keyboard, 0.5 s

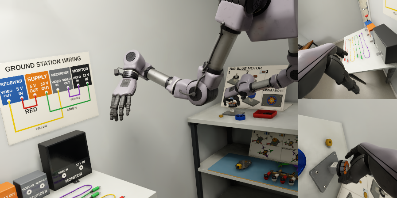R 471 444 1775, 23 78 58, -88 -8 47, 42, tips 15 8 126, 24 86 128, 5 45 97, -12 42 58, -28 40 53. L -141 262 1105, -9 100 4, 39 0 92, 96, tips 15 12 123, 26 -105 124, 5 -106 125, -16 -106 122, -40 -102 103. Base. Camera 516, -2 19 98, 99 12 0

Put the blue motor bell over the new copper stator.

R> z54 thumb -1 -8 -1 index 0 6 -2 middle 0 23 2 ring 0 -1 5 little 0 -1 5
